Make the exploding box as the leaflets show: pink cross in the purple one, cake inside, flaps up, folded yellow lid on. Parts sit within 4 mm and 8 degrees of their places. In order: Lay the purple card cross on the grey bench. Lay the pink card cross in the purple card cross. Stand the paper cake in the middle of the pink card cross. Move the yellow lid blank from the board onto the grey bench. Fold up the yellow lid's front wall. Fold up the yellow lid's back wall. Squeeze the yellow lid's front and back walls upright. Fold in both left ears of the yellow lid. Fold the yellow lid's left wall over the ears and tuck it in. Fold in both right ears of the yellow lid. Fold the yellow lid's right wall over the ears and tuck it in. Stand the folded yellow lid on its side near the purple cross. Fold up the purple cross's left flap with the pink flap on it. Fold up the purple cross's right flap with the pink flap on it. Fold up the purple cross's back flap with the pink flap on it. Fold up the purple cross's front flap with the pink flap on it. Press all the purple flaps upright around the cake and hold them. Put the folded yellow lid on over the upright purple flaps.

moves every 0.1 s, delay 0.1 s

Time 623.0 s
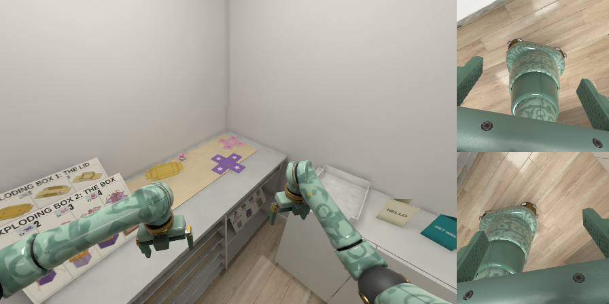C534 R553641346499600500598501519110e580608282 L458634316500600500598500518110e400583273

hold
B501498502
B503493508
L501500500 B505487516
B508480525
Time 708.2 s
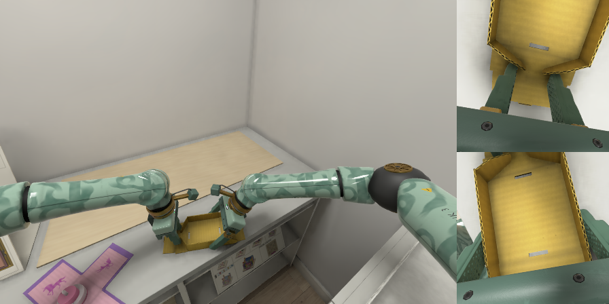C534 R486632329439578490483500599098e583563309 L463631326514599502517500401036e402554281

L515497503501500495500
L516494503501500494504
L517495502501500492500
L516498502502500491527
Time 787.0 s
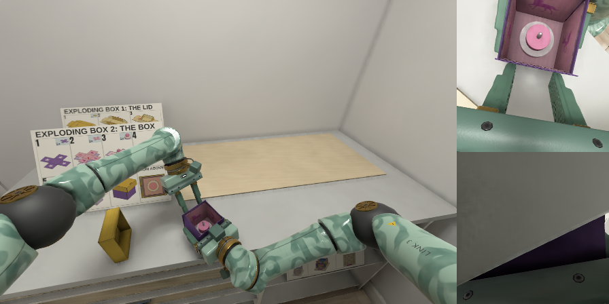C534 R476625335433517573426501432087e577583303 L474615339528591469426500432040e428558290

R500500500500500500509
hold
hold
hold
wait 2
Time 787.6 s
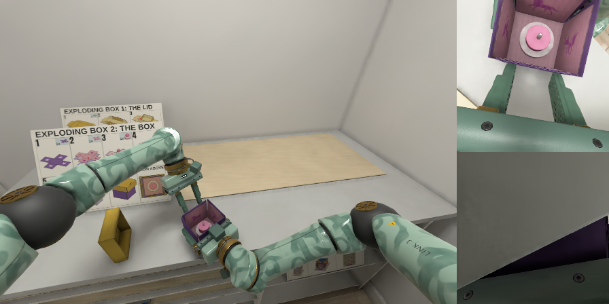C534 R476625335433517573426501432096e577583303 L474615339528591469426500433040e428558290

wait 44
R499499500
R499499501 L501499499
hold
hold
hold
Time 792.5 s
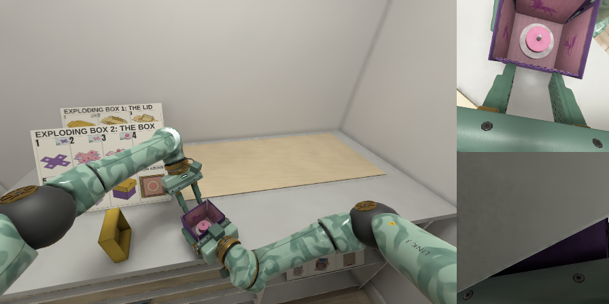C534 R475625335433517573426501432096e577583303 L474615339528591469426500432040e428558290

hold
L500500499
R500499499
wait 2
L500499500
hold
L500499500
R501499500500500500490
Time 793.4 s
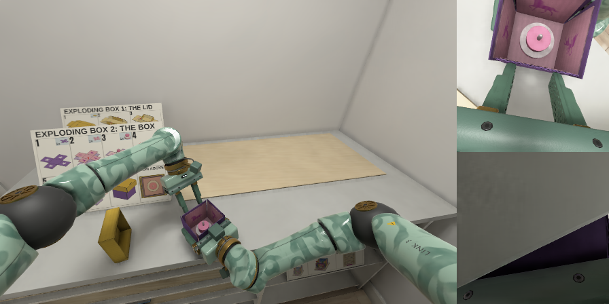C534 R475625335433517573426501432096e577583303 L474615339528591469426500433040e429558290

R501499500500500500490
R500500499500500500490
R500500499500500500490
R500499499500500500490
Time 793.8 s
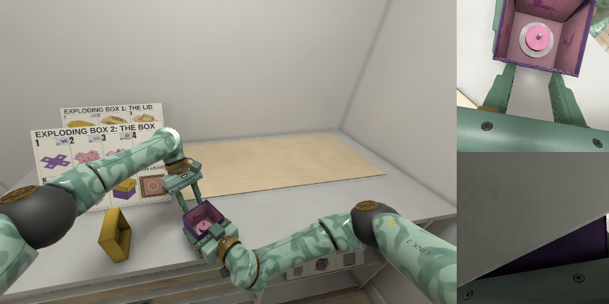C534 R476625335433517573426500432090e577583303 L474615339528591469426500433040e429558290

hold
hold
L494502506
L488501511499500499540
R500500500 L489485506499500499540
